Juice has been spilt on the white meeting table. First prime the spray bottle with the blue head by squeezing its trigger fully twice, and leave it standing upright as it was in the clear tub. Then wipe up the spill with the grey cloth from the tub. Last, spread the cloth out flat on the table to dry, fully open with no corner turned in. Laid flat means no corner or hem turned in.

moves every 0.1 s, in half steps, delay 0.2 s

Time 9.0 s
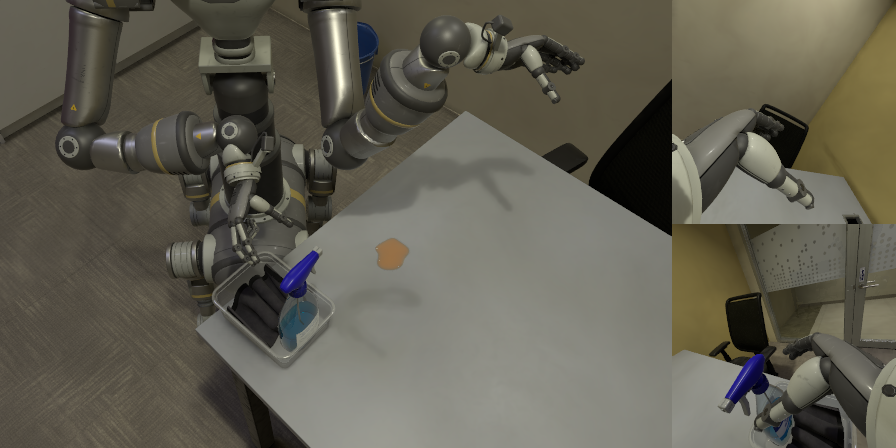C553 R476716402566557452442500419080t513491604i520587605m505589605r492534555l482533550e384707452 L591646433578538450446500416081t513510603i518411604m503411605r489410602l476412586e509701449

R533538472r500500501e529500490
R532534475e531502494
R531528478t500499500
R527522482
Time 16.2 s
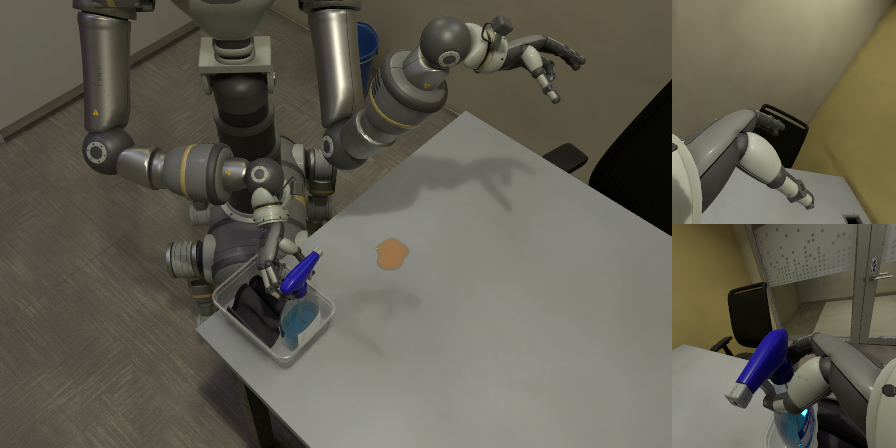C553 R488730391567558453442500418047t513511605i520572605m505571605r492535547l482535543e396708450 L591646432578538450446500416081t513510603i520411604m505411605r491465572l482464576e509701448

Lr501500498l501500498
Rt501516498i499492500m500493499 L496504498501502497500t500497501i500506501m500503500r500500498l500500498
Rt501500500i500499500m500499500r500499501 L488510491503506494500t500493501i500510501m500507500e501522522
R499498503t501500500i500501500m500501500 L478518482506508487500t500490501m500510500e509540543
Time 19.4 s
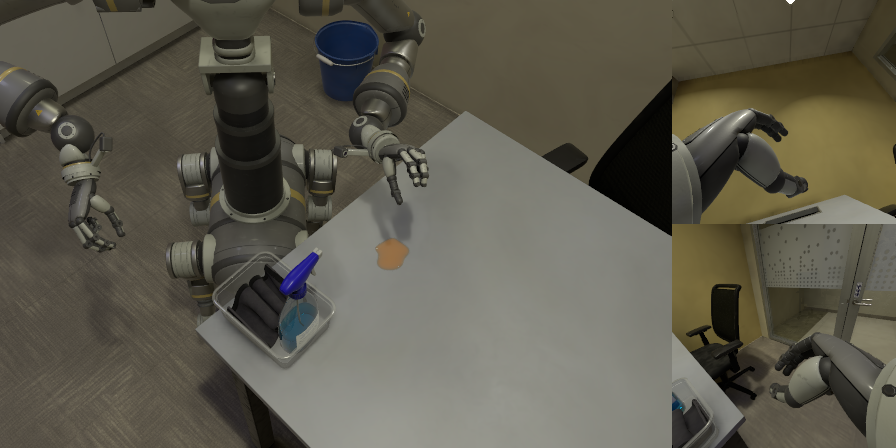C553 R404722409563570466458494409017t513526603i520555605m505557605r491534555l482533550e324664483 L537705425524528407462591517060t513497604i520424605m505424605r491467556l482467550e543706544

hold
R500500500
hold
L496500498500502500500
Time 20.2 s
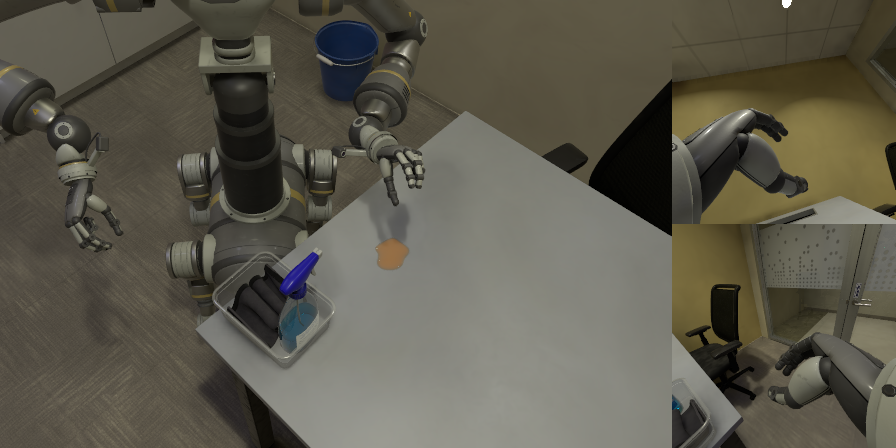C553 R402722409563570466458494409022t513522604i520556605m505557605r492534556l482533550e324662484 L534705424519528406465592520060t513497604i520424605m505424605r491467556l482467550e544705544

L400494469499548487500e509510467
L383498472504556482500e515506462
L374510480508560477500e517506456
L369522492514562472500e517504453
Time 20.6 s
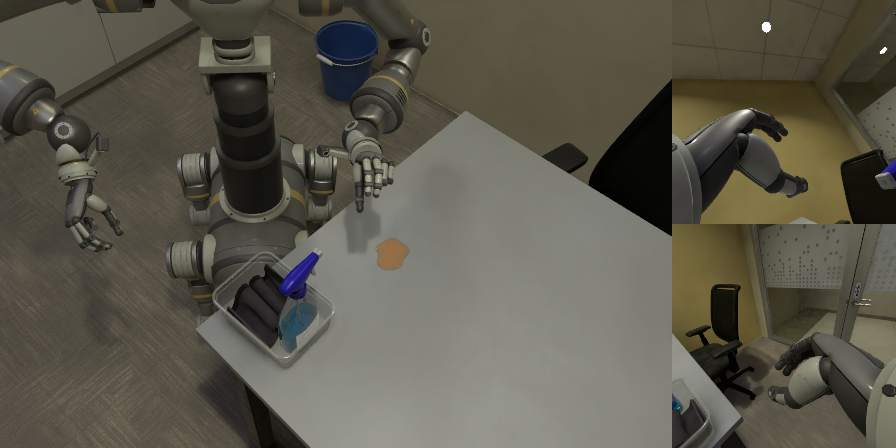C553 R402722409563570466458494409022t513522604i520556605m505557605r492534556l482533550e324663484 L517703418496527404478594527060t513497604i520424605m505424605r491467556l482467550e546707538

L375538502518562467500e520504450
L387552511522558462500e521500447
L406564517528550456500
R500500500 L430572519529542454500e522494446
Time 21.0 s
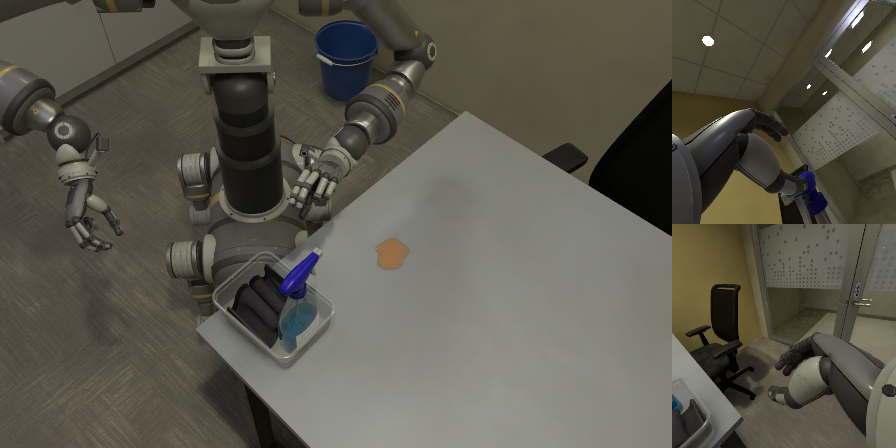C553 R402722409563570466458494409022t513522604i520556605m505557605r492534556l482533550e324663484 L488708416462540417512592538060t513497604i520424605m505424605r491467556l482467550e548709528

L455576518530534451500e523490448
L480574514528522452500e519490452
L497566511524514454500e518490458
L509558508520508459500e514490464
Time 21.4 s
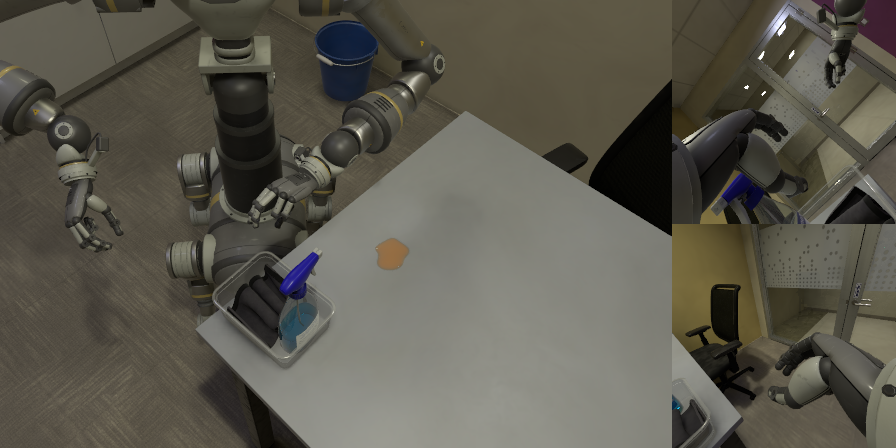C553 R402722409563570466458494409022t513522604i520556605m505557605r492534556l482533550e324663484 L472725421458570442555571545060t513497604i520424605m505424605r491467556l482467550e552708517

L518546504517502465500e511492471
L520534503512500473500e509494479
L516520500507500480500e506496485
L509510500503500489500e502496492
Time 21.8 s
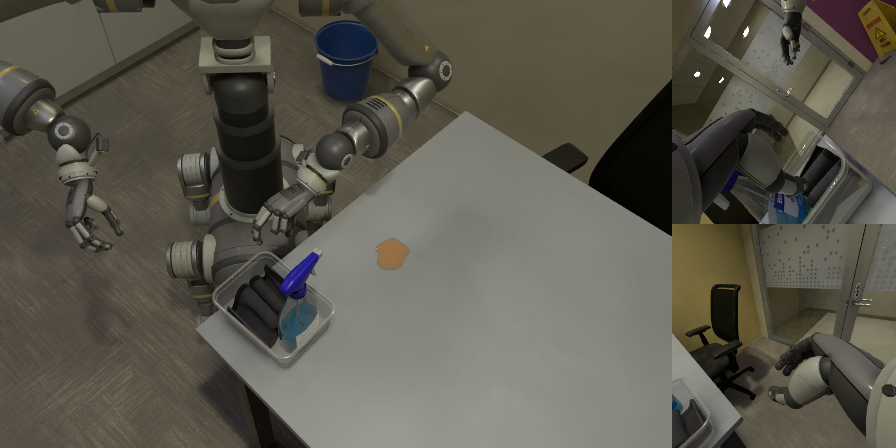C553 R402722409563570466458494409022t513522604i520556605m505557605r492534556l482533550e324663484 L475739423482589458576540551060t513497604i520424605m505424605r491467556l482467550e555706510

Le501498497
hold
hold
L498500497t500498500i500501500
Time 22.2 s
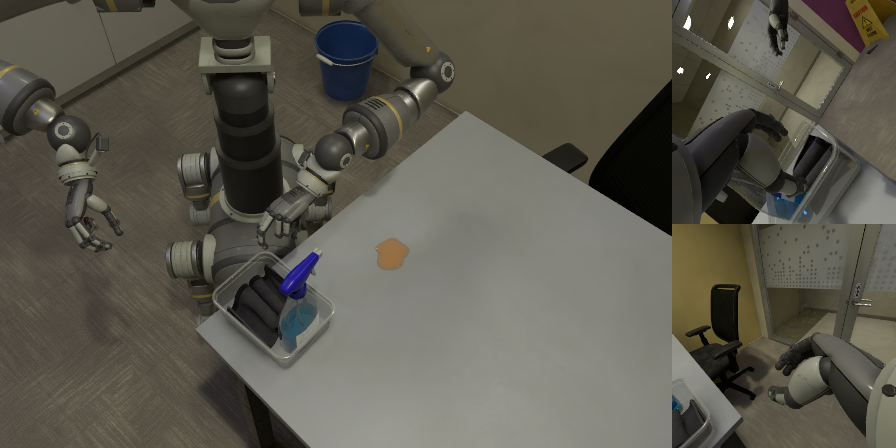C553 R402722409563570466458494409022t513522604i520556605m505557605r492534556l482533550e324663484 L477742423488591460579533552060t513497604i520424605m505424605r491467556l482467550e556706508

L492504486t500494500i500505500m500504500
L486510471t500493500i500506500m500505500
L477518456t500494500i500506500m500505500
L471524445502498499500t500496500i500505500m500505500
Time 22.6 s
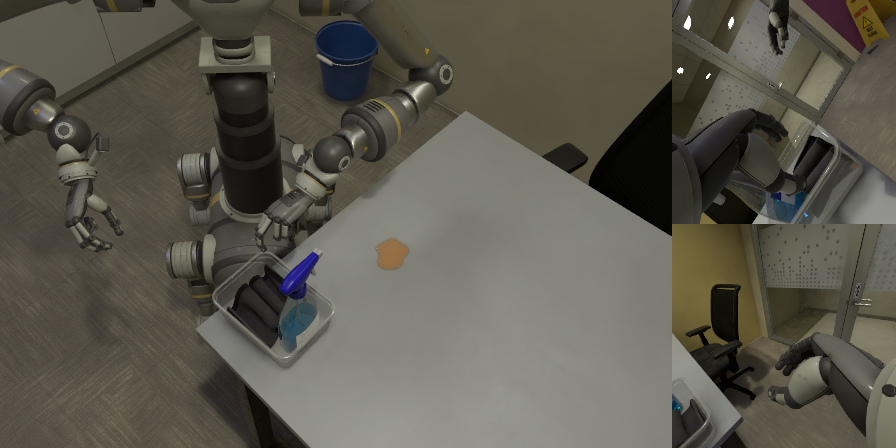C553 R402722409563570466458494409022t513522604i520556605m505557605r492534556l482533550e324663484 L476742421488591459579533551054t513494604i520427605m505426605r491467556l482467550e555706506

L470528439t500497500i500502500m500501500
L471532441t501485499i500507500m500507499r500499498l500500499
L478542453t500499500i500501500m500502500r500499500l500500501
L486550467t500490499i500506500m500507499r500500499l500500499
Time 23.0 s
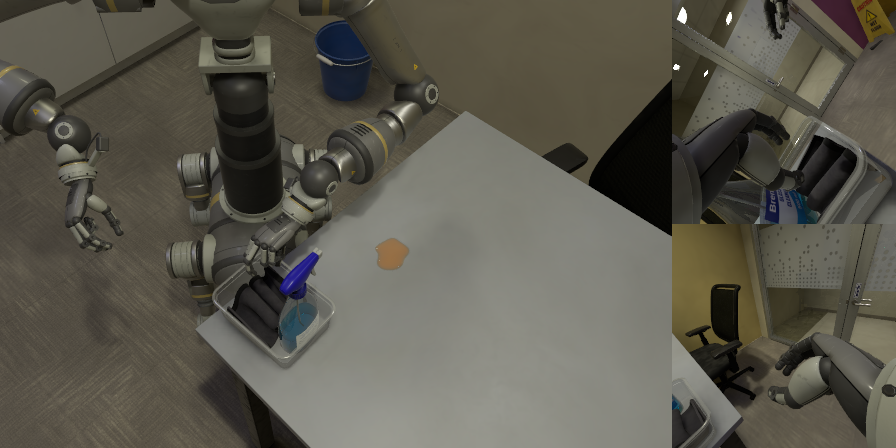C553 R402722409563570466458494409022t513522604i520556605m505557605r492534556l482533550e324663484 L471747411489591460579532552045t513489604i520432605m505431605r491467556l482467550e547711497

L493546479t499506500i500498500m500499500r500500501l500500501
L498542488
L496540493t500507501
L495538496
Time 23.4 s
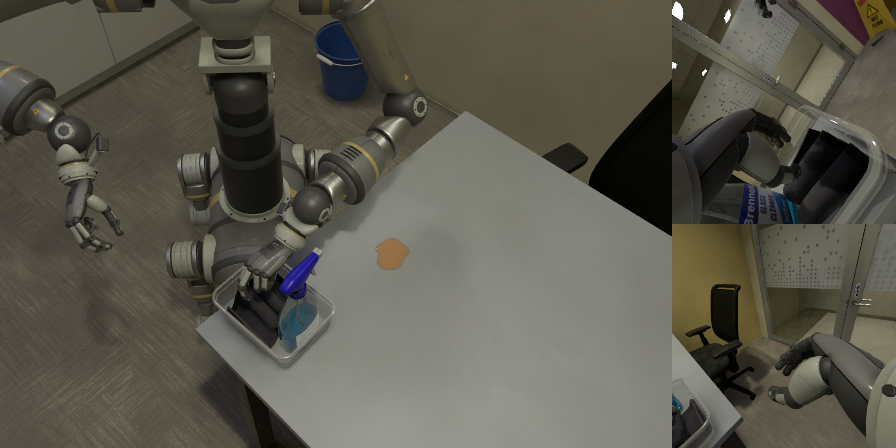C553 R402722409563570466458494409022t513522604i520556605m505557605r492534556l482533550e324663484 L467757402489591460579532552032t513481604i520437605m505436605r491466555l482467549e541714490

L495532496
L498528497
L499516498
L500504500
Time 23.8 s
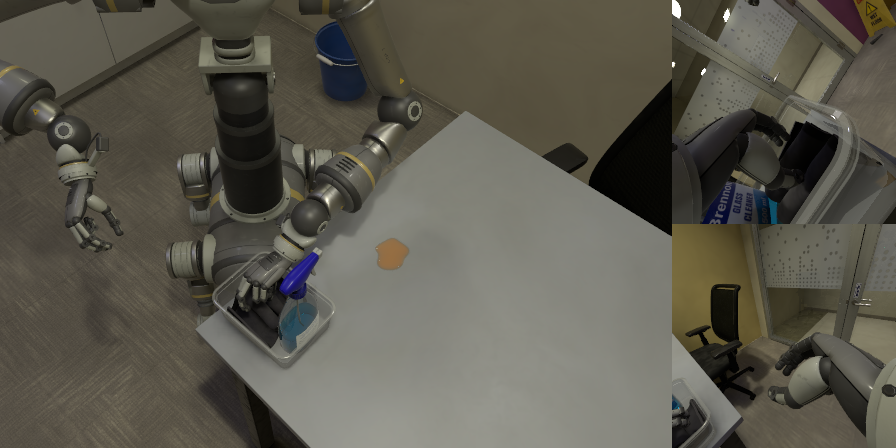C553 R402722409563570466458494409022t513522604i520556605m505557605r492534556l482533550e324663484 L466766401489591460579533552042t513488605i520434605m505433605r491466556l482467550e538715488

hold
Lt500497500i500502500m500501500
Lt500494500i500505500m500504500
Lt500494500
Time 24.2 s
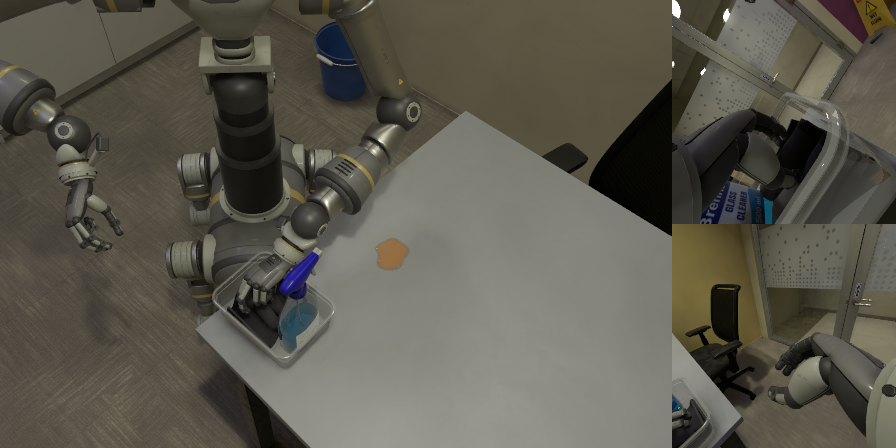C553 R402722409563570466458494409022t513522604i520556605m505557605r492534556l482533550e324663484 L466767401489591460579533552042t513488605i520434605m505433605r491466556l482467550e538715488

Lt500495500i500505500m500504500
Lt500495500i500505500m500504500
Lt500496500i500505500m500504500
Lt500496500i500505500m500504500
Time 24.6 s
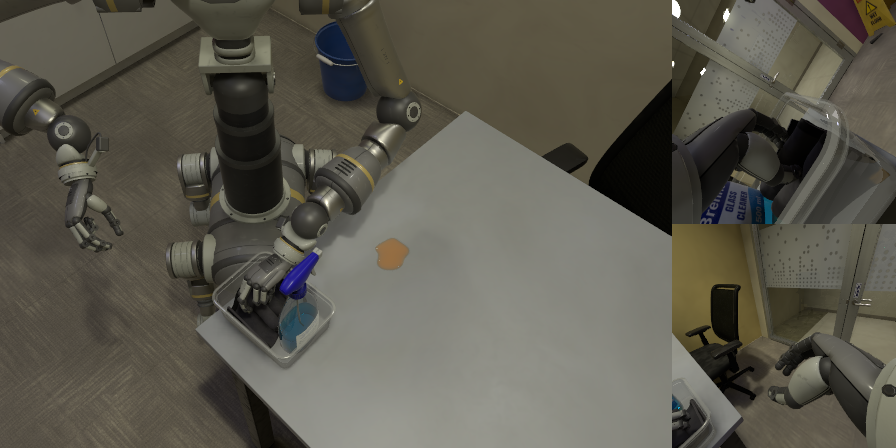C553 R402722409563570466458494409022t513522604i520556605m505557605r492534556l482533550e324663484 L466767401489591460579533552030t513481605i520440605m505438605r491466556l482467550e538715488

Lt500495500i500505500m500504500
Lt500495500i500505500m500504501
Lt500495500i500505500m500504501
Lt500495500i500505500m500505500
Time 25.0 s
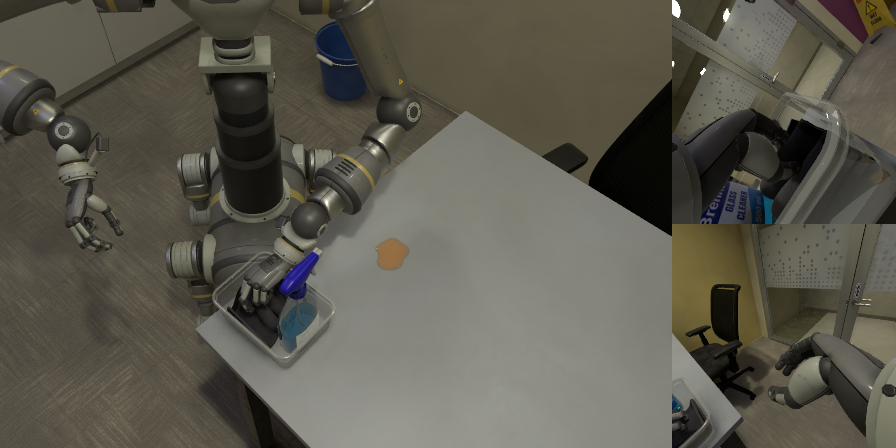C553 R402722409563570466458494409022t513522604i520556605m505557605r492534556l482533550e324663484 L466767401489591460579533552019t513476605i520446605m505443605r491466556l482467550e538715488

Lt500494500i500505500m500506500
Lt500494500i500506500m500506500
Lt500493500i500506500m500506500
Lt500491499i500507499m500507499
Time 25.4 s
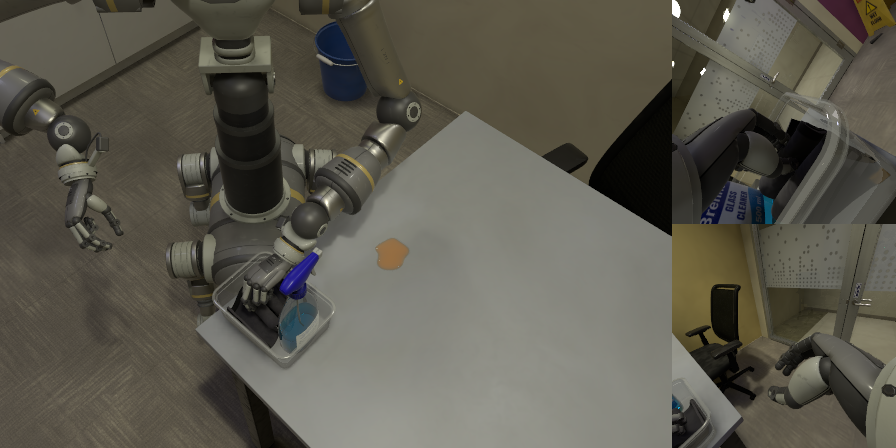C553 R402722409563570466458494409022t513522604i520556605m505557605r492534556l482533550e324663484 L466767401489591460579533552011t513473605i520450606m505448606r491466556l482467550e538715488

Lt500495498i499508498m500507499
Li499508498m500508499
Lt499495498i499504499m500508499
Lm499508498
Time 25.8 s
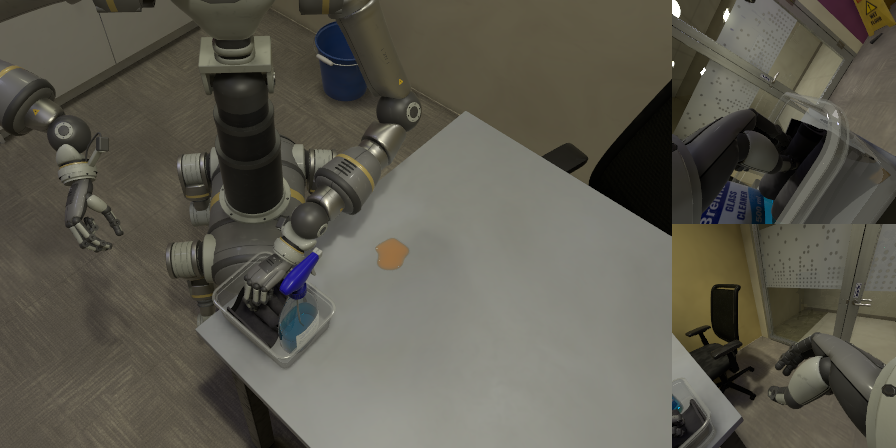C553 R402722409563570466458494409022t513522604i520556605m505557605r492534556l482533550e324663484 L466767401489591460579533552008t514474606i521454606m506453607r491466556l482467550e538715488

Lt500485496i498506498m499506497
Lt501471489i496513495m498511493r500500498l501500498
Lt504460480i494519491m498517488
Lt505458477i494520490m498518488r500500497
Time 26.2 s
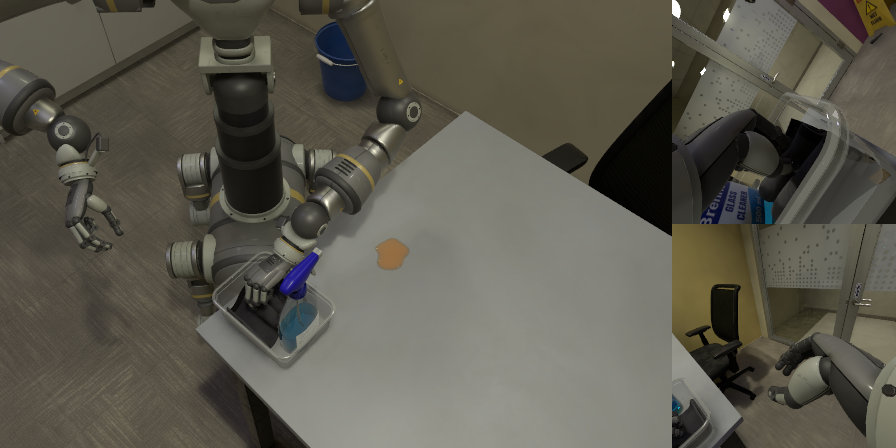C553 R402722409563570466458494409022t513522604i520556605m505557605r492534556l482533550e324663484 L466767401489591460579533552006t514475606i521456606m505457606r491466556l482467550e538715488

Li494519490l501500498
Lr500500498
Lt505459477m498518488r500500498l500500498
Lr500500498l500500498
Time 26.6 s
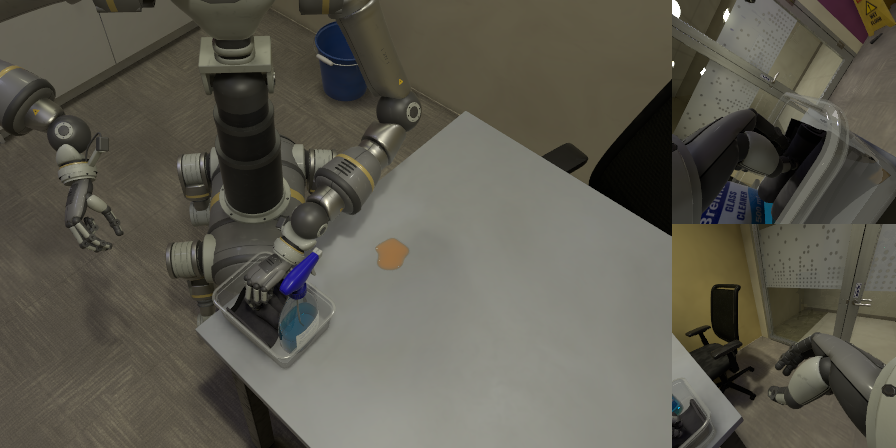C553 R402722409563570466458494409022t513522604i520556605m505557605r492534556l482533550e324663484 L466767401489591460579533552003t513473606i520457606m505457606r492466553l483467548e538715488

Lr500500498
Lr500500498l500499498
L500498500r500500498
L502482503r500499498l500499498
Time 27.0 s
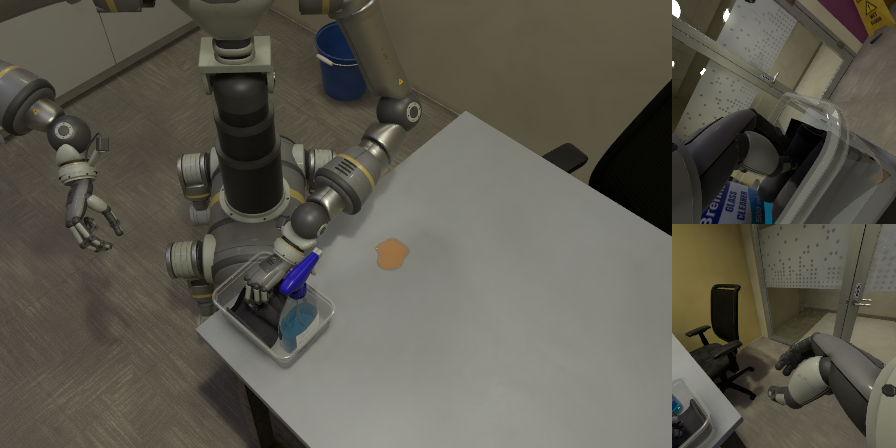C553 R402722409563570466458494409022t513522604i520556605m505557605r492534556l482533550e324663484 L466767401489591460579533552003t513473606i520457606m505457606r492467550l482467545e538715488

L503462510
L504440516r500499499l500499499
L503426521r500499499
L506418522499500503500
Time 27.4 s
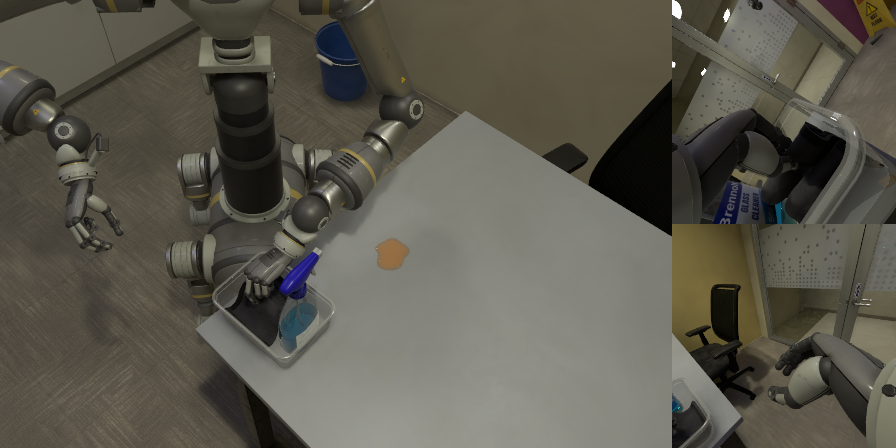C553 R402722409563570466458494409022t513522604i520556605m505557605r492534556l482533550e324663484 L467761402489591460579533552003t513473606i520457606m505457606r492466548l482466543e539715489

L512414525r500499499
L522414531499502507500
L530416536501502513500i494520490
L540420542502502520500
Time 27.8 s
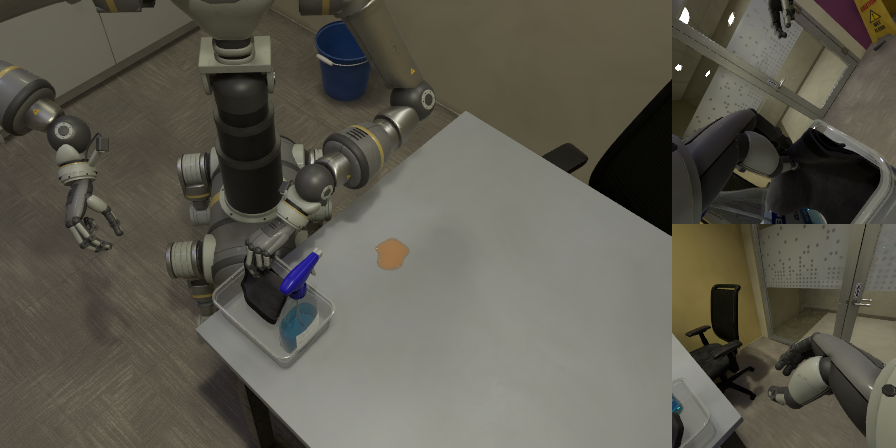C553 R402722409563570466458494409022t513522604i520556605m505557605r492534556l482533550e324663484 L469743408487591460578534552003t513473606i520456606m505457606r492465547l482465543e545712493

L549426546501502522500
L562444548505502525500
L572470549511500524500
L571514540517494518500
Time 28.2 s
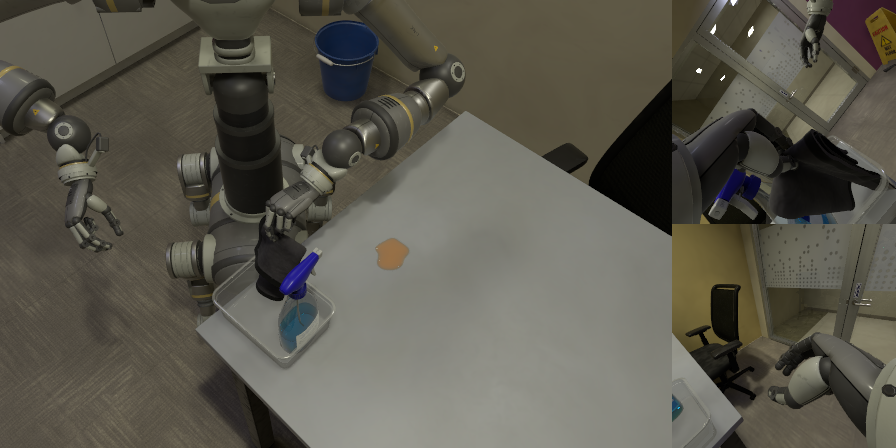C553 R402722409563570466458494409022t513522604i520556605m505557605r492534556l482533550e324663484 L478726417473588461573545551003t513473605i521456606m505457606r492464547l482465543e560701500

L565556530519492510500
L560578521521494504500
L555578515517494502500
L541560511512496500500
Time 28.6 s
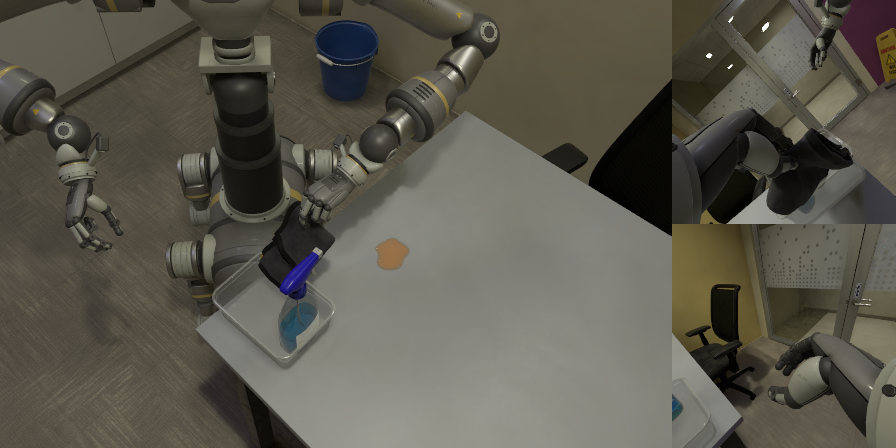C553 R402722409563570466458494409022t513522604i520556605m505557605r492534556l482533550e324663484 L492732426465589471566545560003t513473605i521457606m505457606r492464547l482465543e574682506

L527540508506498499500e503496501
L522530506e489530534
L520530511503498501500
L523530508
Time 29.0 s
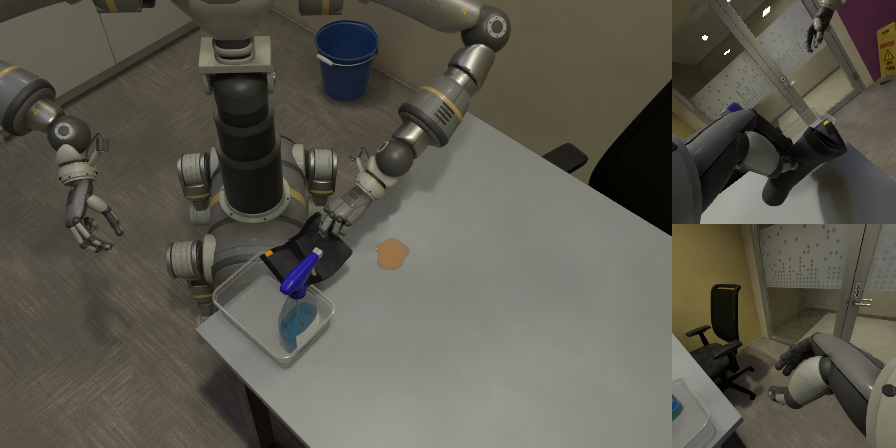C553 R402722409563570466458494409022t513522604i520556605m505557605r492534556l482533550e324663484 L501743428466591477564541565003t513473605i521457606m505457606r492464547l482465543e577676503

L533544509
L547562515
L555568520
L555568520
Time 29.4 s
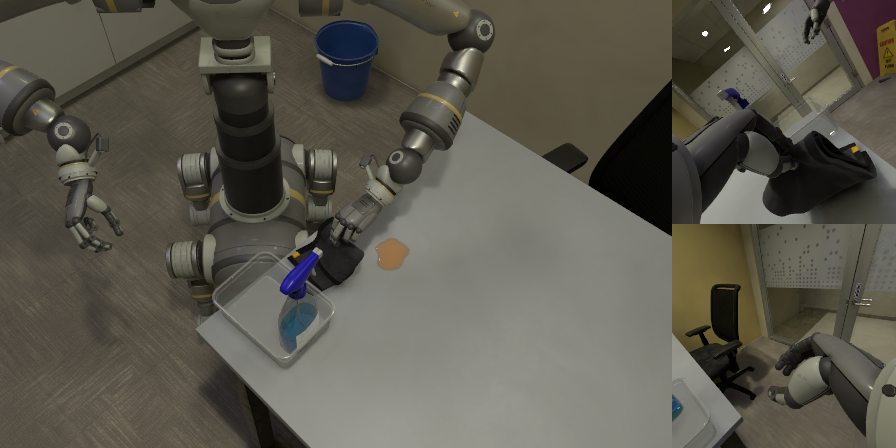C553 R402722409563570466458494409022t513522604i520556605m505557605r492534556l482533550e324663484 L507752430465591477563540566003t513473605i521457606m505457606r492464547l482465543e573684513

L551560517
L546548516
L537536513
L529526511502500499500
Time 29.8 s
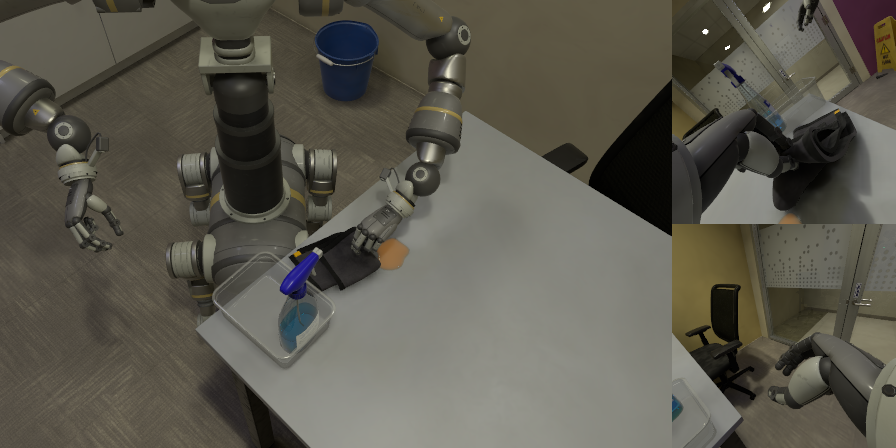C553 R402722409563570466458494409022t513522604i520556605m505557605r492534556l482533550e324663484 L519766435465591477563541566003t513473605i521457606m505457606r492464547l482465543e564695523

L517514506
L507504501
hold
hold
